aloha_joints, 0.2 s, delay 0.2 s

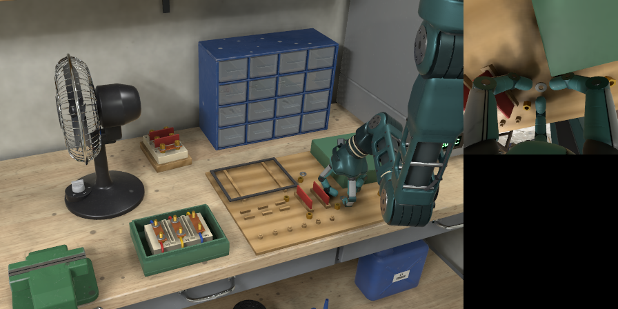R joints 59 2 101 36 -86 116, 306 -255 11, 0 0 -100, -99 -14 0, 32, tips 0 -24 136, 21 12 137, -21 12 136. Torso joints 824. Base. Camera -69 836 833, 48 -70 -53, -82 -57 2
[1.038, 0.028, 1.762, 0.636, -1.501, 2.018, 0.22, 0.000, -0.024, 0.136, 0.021, 0.012, 0.137, -0.021, 0.012, 0.136, 0.824, 0.000, 0.000, 0.000]

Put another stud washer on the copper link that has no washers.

[1.038, 0.027, 1.749, 0.636, -1.488, 2.009, 0.19, 0.000, -0.021, 0.136, 0.019, 0.011, 0.136, -0.019, 0.011, 0.136, 0.824, 0.000, 0.000, 0.000]
